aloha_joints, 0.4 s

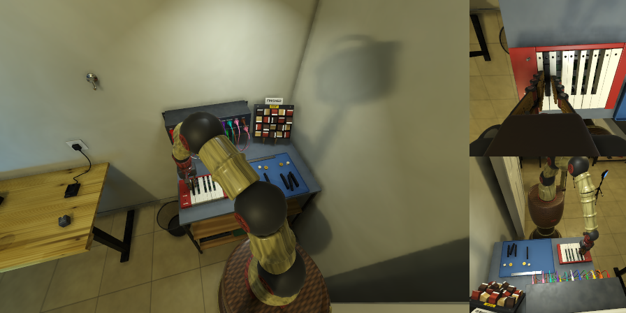R joints -6 30 34 82 -1 34 25, 627 60 64, -1 -1 -100, -32 -95 1, 15. Torso joints 276. Base. Camera 45 150 963, 54 -36 -77, -55 -84 0
[-0.102, 0.516, 0.595, 1.433, -0.010, 0.600, 0.432, 0.12, 0.276, 0.000, 0.000, 0.000]

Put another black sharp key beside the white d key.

[-0.040, 0.410, 0.594, 1.514, -0.011, 0.626, 0.371, 0.15, 0.276, 0.000, 0.000, 0.000]
